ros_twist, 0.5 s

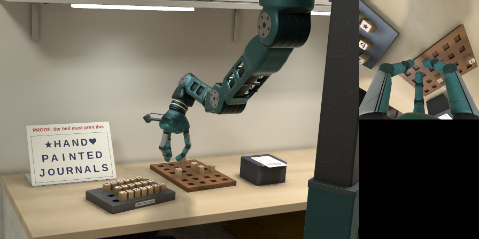R 543 -220 96, 8 -6 -99, -6 -100 6, 25, tips 0 -21 153, 18 10 153, -18 10 152. Base. Camera -545 1348 649, 55 -81 -22, -82 -57 5

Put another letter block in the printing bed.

twist: {linear: {x: -0.059, y: -0.101, z: 0.001}, angular: {x: 0.15, y: 0.07, z: -1.81}}
gripper: {position: 0.025}
thumb: {thumb_x: 0.000, thumb_y: 0.000, thumb_z: 0.000}
index: {index_x: 0.000, index_y: 0.000, index_z: 0.000}
middle: {middle_x: 0.000, middle_y: 0.000, middle_z: 0.000}
cmd_vel: {linear: {x: 0.000, y: 0.000}, angular: {z: 0.000}}
